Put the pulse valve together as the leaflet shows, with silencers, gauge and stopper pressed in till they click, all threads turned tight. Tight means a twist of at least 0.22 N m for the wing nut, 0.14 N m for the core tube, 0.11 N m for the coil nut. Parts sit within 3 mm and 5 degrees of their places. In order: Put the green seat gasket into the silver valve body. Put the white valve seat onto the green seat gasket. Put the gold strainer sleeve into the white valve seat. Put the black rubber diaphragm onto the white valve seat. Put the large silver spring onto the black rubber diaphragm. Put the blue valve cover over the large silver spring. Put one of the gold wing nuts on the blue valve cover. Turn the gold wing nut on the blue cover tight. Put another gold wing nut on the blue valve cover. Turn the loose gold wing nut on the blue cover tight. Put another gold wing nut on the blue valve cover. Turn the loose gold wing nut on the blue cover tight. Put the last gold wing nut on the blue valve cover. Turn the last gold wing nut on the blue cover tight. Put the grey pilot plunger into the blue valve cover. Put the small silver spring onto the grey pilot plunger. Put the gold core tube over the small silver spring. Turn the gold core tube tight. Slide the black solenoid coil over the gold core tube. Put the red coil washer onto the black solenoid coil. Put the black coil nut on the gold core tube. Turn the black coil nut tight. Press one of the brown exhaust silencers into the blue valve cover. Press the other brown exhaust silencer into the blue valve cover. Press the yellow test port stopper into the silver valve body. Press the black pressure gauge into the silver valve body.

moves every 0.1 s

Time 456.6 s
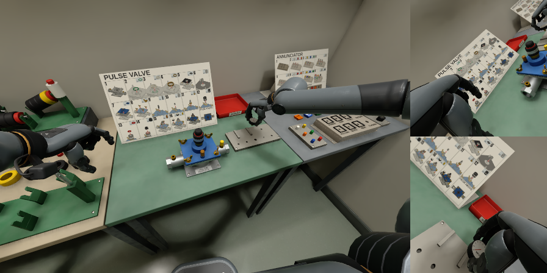C545 R553603386499600500452499588031t517524623i526571624m506572624r486543557e608523293 L428576315502598519491519402046t517496624i527411625m506456575r487460566e389516203 E492545

R458475478500500500500
R458475478
R458475478
R458475478500500501500e494489501
R457474478t502522493i499489497m500488496
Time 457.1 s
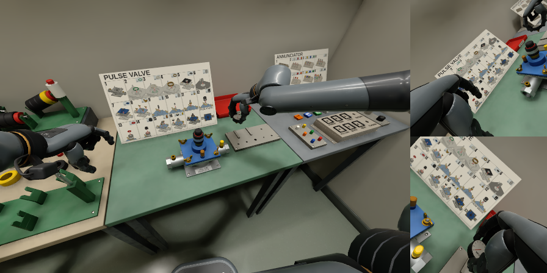C545 R531589374499600501452499588031t517524623i526571624m506572624r486543557e607518292 L428576315502598519491519402046t517496624i527411625m506456575r487460566e388516203 E492545

R457474478
R458475478
R459475478
R458475478501499501500t503524493i499488497m500487496e483484507
R457475477
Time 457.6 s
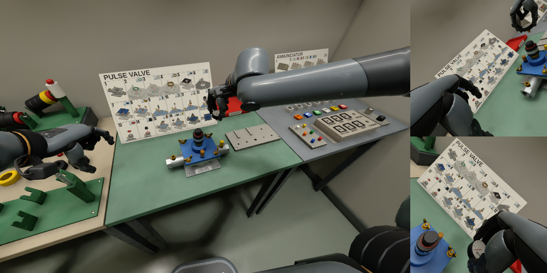C545 R509576362499600502452498587031t517523623i526570624m506572624r486543557e600511295 L428576315502598519491519402046t517496624i527411625m506456575r487460566e388516203 E492545

R457476477
R456482477
R455491476
R456505477e468490516
R459520479e467496518
